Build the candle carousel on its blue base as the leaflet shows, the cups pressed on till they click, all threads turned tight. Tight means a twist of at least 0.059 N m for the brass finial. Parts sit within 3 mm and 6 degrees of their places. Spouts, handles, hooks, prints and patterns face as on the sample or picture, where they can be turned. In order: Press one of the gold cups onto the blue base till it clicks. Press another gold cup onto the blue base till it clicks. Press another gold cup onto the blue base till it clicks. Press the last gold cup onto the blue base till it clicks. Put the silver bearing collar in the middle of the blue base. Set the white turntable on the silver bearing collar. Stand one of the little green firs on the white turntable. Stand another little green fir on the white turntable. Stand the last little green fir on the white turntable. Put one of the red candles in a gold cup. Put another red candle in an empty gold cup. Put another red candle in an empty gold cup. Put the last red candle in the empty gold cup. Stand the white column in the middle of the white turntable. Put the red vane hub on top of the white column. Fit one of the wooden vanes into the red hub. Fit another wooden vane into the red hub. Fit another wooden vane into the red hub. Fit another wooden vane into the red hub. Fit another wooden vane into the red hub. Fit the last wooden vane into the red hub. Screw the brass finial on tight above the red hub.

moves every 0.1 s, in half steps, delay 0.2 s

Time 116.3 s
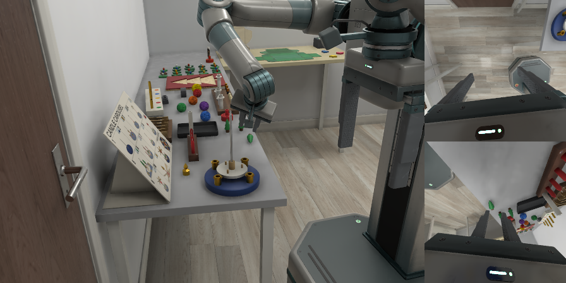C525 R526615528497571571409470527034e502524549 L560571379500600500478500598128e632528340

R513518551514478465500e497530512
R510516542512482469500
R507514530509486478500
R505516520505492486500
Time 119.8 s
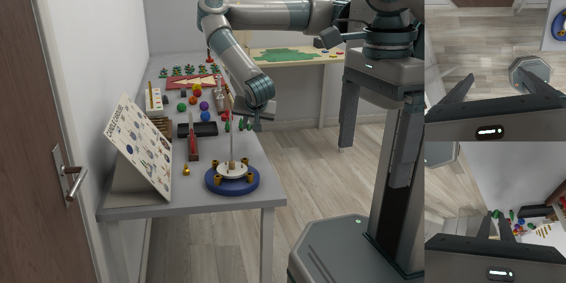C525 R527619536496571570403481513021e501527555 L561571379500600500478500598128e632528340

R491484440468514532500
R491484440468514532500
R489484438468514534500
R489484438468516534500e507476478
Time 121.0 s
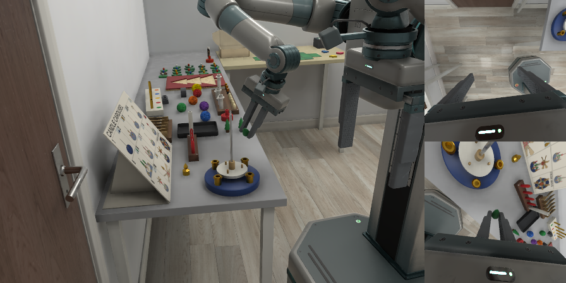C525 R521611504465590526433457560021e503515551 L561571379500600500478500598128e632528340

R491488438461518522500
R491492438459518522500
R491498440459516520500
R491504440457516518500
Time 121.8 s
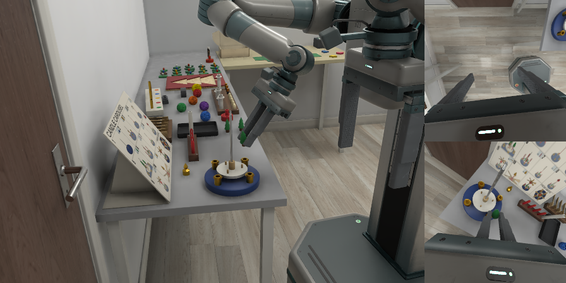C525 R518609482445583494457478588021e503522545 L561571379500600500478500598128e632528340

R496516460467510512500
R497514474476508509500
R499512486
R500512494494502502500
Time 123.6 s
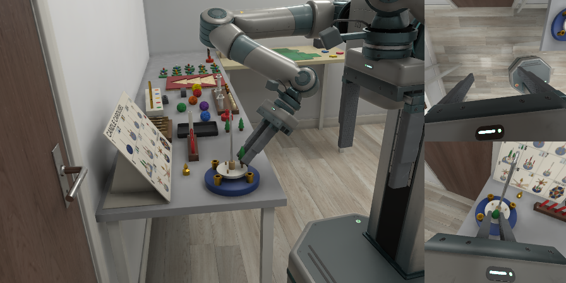C525 R516616470435573479468498595021e503536539 L561571379500600500478500598128e632528340

hold
R500508504
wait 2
R502512504502500502500
R502516504500500506500
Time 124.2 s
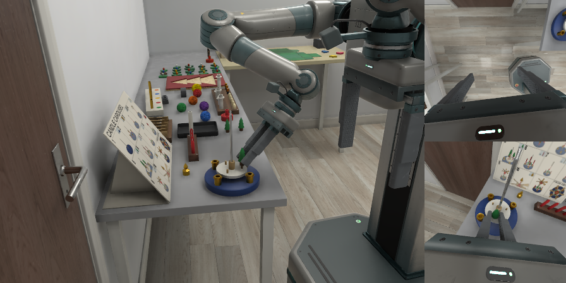C525 R515617470434573479468498595021e503537539 L561571379500600500478500598128e631528340

R500522504
R498530502
R496536502
R494540504504500496500
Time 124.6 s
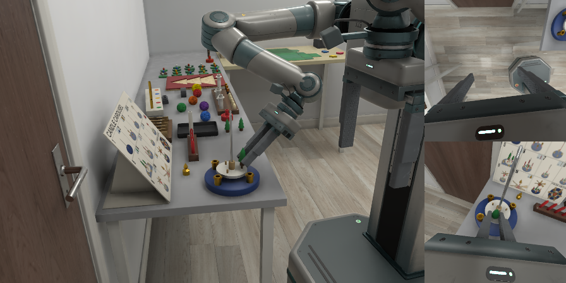C525 R516617470431569479468497595021e503538537 L561571379500600500478500598128e631528340

R494538506
hold
hold
R498508504502500496500
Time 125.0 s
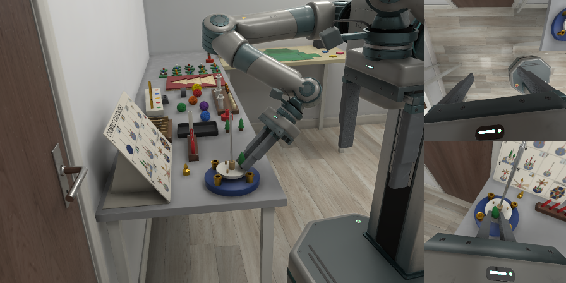C525 R515620470431569479468497595021e504540536 L561571379500600500478500598128e631528340

R500496504502500498500
R500484502
R502474502500500502500
R502474502
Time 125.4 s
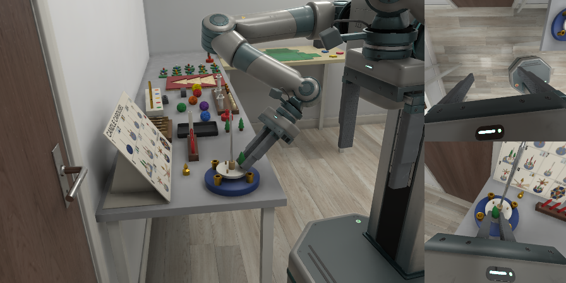C525 R515620470431570479468497595020e503540536 L560572379500600500478500598128e631528340

hold
hold
hold
hold
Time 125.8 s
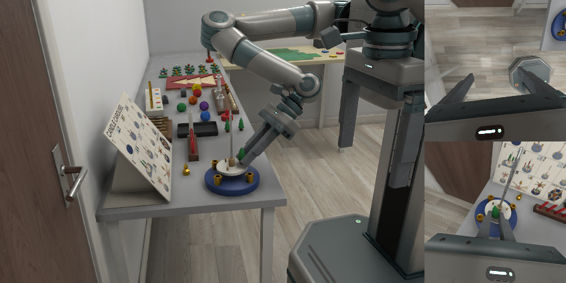C525 R515617470431569479468497595020e503538536 L561571379500600500478500598128e631528340

R502504502
R502510502
R502516502
R502516502
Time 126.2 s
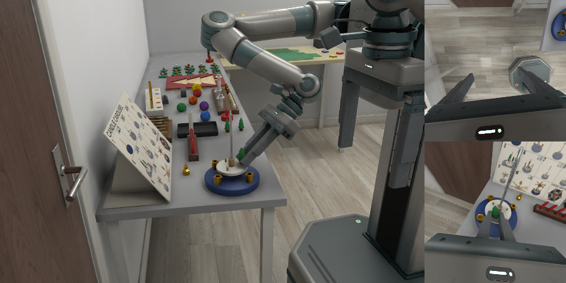C525 R515617470431569479468497595020e503538536 L560571379500600500478500598128e631528340

R502512502
R502506502500500500510
R502502502500500500508
hold
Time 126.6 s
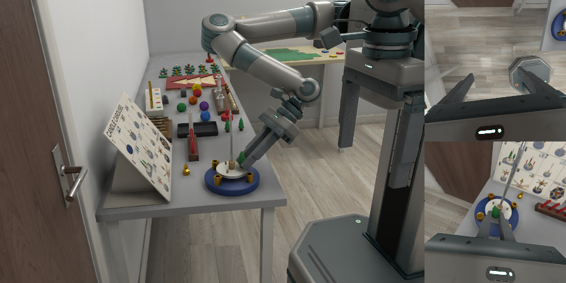C525 R515620470430569479468497595020e504540536 L561571379500600500478500598128e631528340

R500498502
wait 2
R500492502504504492500
R498486500509510484503
R498482500515514475500
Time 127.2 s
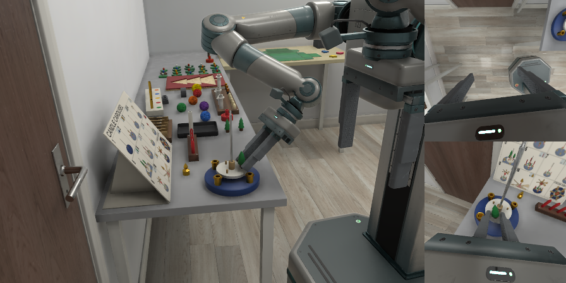C525 R515620470431569479468497595028e504540536 L561571379500600500478500598128e632528340

R498482498516516469500
R500484500518516467500
R502486500518518465500
R502488502520518465500
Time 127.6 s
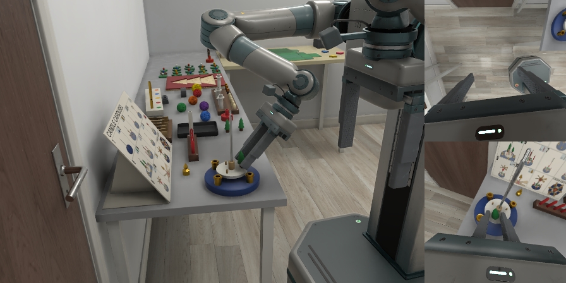C525 R514618470438578489474493596031e503536537 L561571379500600500478500598128e632528340

R502490500518518465500
R502492502516516467500
R502494502515514471500
R502496502509508482500
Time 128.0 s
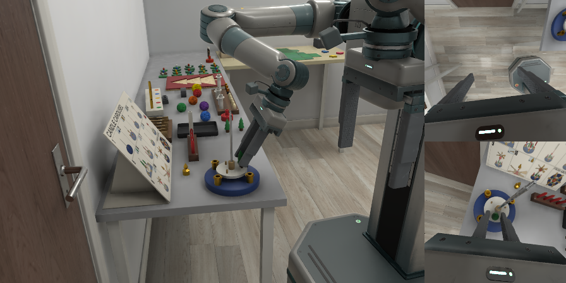C525 R514616470456589504482487598031e503533537 L561571379500600500478500598128e631528340

hold
hold
hold
R500502502503502490500
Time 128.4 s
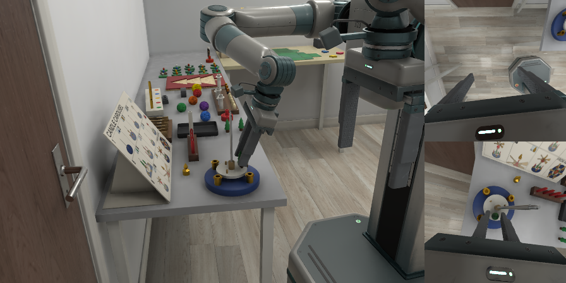C525 R515615469468594512486482597031e503533537 L560571379500600500478500598128e631528340

R500504502507502480468
R500502502507502480500
hold
hold
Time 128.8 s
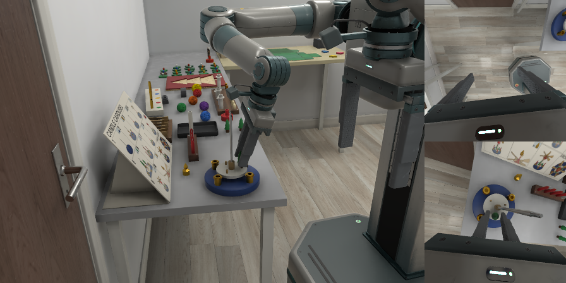C525 R514616469475596515486481597019e503534537 L561571379500600500478500598128e632528340

R502500504498500500500
R502500504492500504500
R504498504484500509500
R504498506479500513500
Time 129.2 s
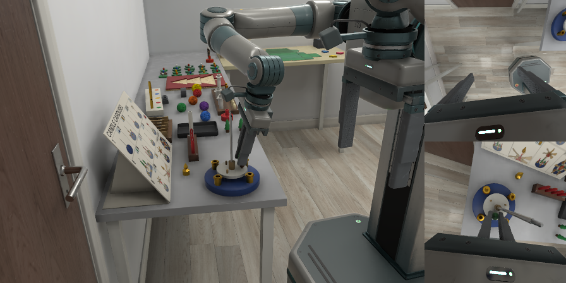C525 R514616469478596515485481597018e503534538 L561571379500600500478500598128e632528340

R504498506477500515500
R504498508475500515500
R506498506477500515500
R506498506483500511500
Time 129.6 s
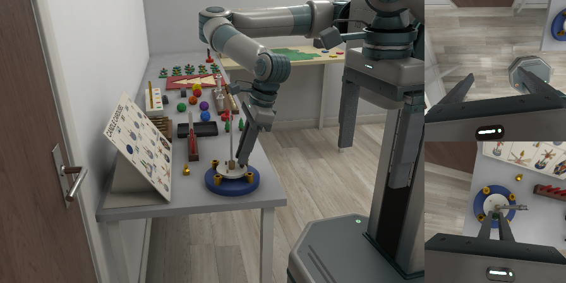C525 R515616470470595504486492599018e502534543 L560571379500600500478500598128e632528340

R504498502
hold
hold
hold
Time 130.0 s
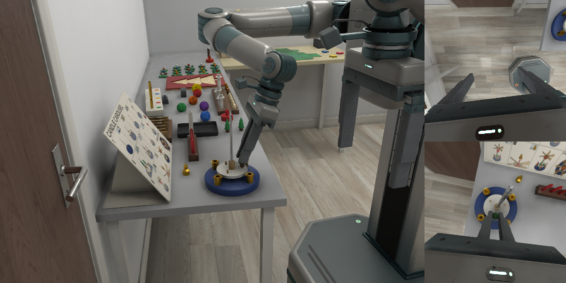C525 R515616471464593495486500599018e501535547 L560571379500600500478500598128e632528340

hold
R502500502500500504500
R502504502500500508500
R502508502
R500514502500500504500
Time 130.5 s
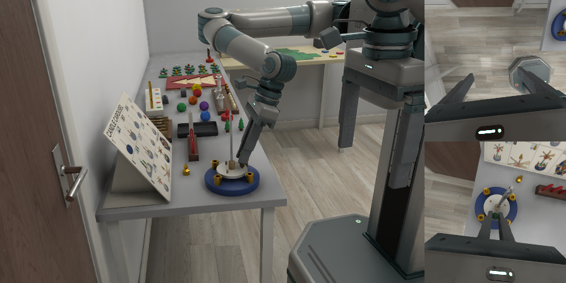C525 R515616470464593495486500599018e501536547 L560571379500600500478500598128e632528340

R500520502
R498522502
hold
hold
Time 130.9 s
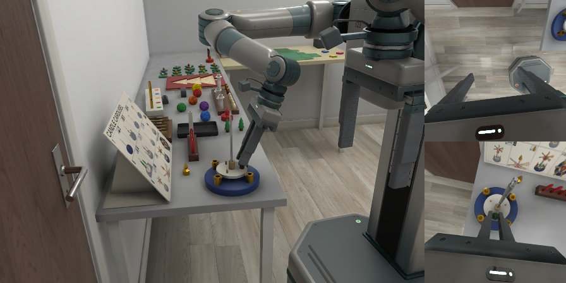C525 R515617470460592495487499599018e501536546 L561571379500600500478500598128e632528340

hold
hold
hold
R500508504500500494508
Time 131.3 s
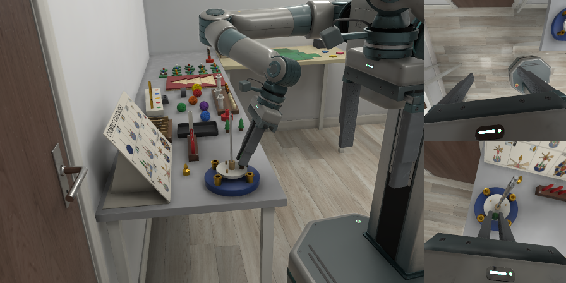C525 R515617470460591495487499599018e501537546 L561571379500600500478500598128e631528340

R502500504500500490510
R502498504502500492503
R502488502500500496497
hold
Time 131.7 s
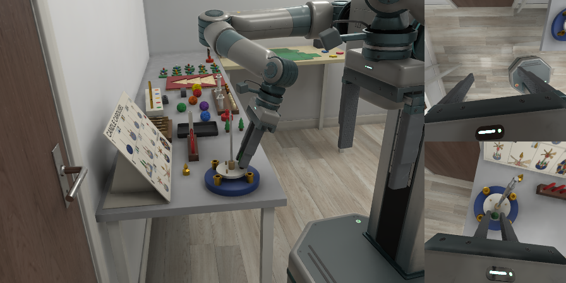C525 R515619470463593495487500599028e501537547 L560572379500600500478500598128e631528340

hold
R500498502500500500497
hold
hold
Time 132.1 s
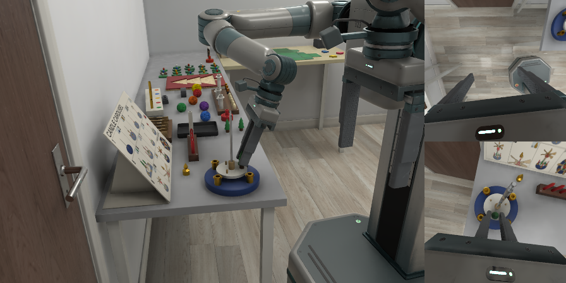C525 R515617470464593495487500599024e501537547 L561571379500600500478500598128e632528340

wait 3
R508480504
R516460503
R524440505
R526434509500502500500
